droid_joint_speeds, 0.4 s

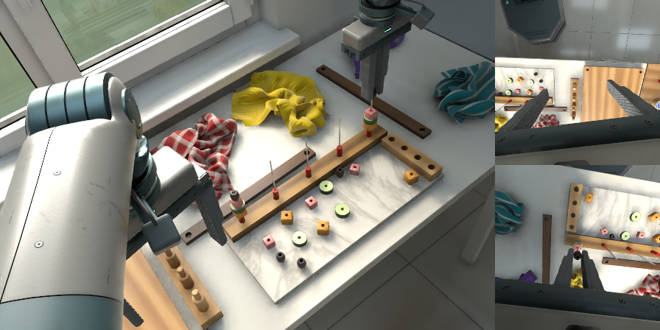R joints 107 39 -94 103 -75 94 -106, 588 -197 166, 0 0 -100, 18 98 0, 17. L joints -22 136 35 105 132 -83 36, 507 348 302, 0 0 -100, 0 100 0, 128. Torso joints 575. Camera 219 409 780, 54 -38 -76, -70 -69 -15

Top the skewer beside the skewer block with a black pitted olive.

[-0.09, 0.02, -0.07, 0.06, -0.10, -0.11, 0.02, 0.88, 0.00, 0.00, 0.00, 0.01, 0.00, 0.01, 0.00, 0.00, 0.003]
